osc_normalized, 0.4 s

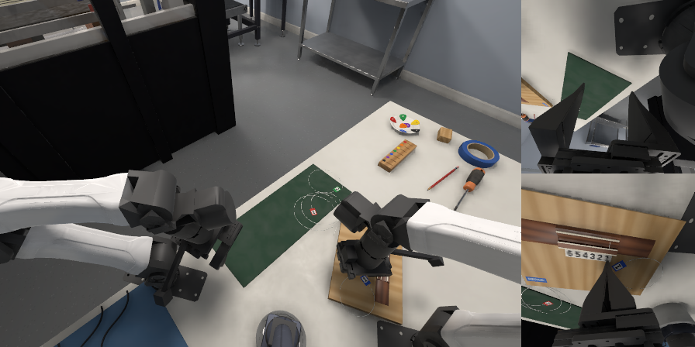R 190 -180 28, -1 4 -100, -96 -28 0, 0. L 110 194 80, 32 -17 -93, 30 95 -6, 75. Camera -85 20 642, 63 16 -76, 25 -97 0

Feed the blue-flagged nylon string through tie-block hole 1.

[0.005, -0.005, 0.000, 0.000, 0.000, -0.010, 0.74, 0.000, 0.000, 0.000, 0.000, 0.000, 0.000, -1.00]
